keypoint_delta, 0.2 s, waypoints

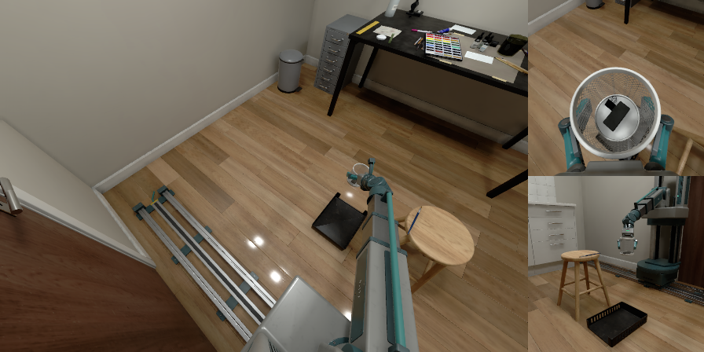R 478 871 615, 4 66 75, 100 0 -6, 78. Base. Camera 1418, 0 82 57, 100 0 0

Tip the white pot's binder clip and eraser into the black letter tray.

R500499500508500499493501500 B500544500
